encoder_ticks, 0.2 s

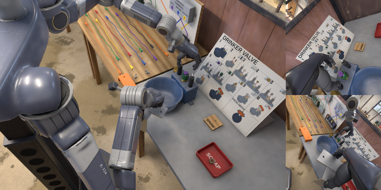R joints 57 51 -95 127 42 -74 20, 365 -66 233, 0 0 -100, 71 71 0, 83, tips 15 -2 125, 24 96 126, 6 96 126, -10 43 56, -22 42 51. L joints 38 81 -102 76 66 -42 28, 616 153 197, 0 0 -100, -94 35 0, 54, tips 15 -12 124, 24 -81 125, 6 -81 126, -10 -41 63, -21 -39 57. Torso joints 719. Base. Camera 215 -581 978, 15 61 -78, 97 -25 -1
2700,2633,966,3493,2531,1210,2280,83,15,-2,125,24,96,126,6,96,126,-10,43,56,-22,42,51,2485,2964,889,2918,2797,1568,2372,54,15,-12,124,24,-81,125,6,-81,126,-10,-41,63,-21,-39,57,719,0,0,2048

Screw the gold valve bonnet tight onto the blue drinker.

2697,2634,969,3493,2532,1208,2282,68,17,37,123,23,76,127,6,77,124,-10,44,55,-21,41,51,2540,2982,910,2908,2887,1565,2246,54,15,-12,124,24,-81,125,6,-81,126,-10,-41,64,-21,-39,58,719,0,0,2048
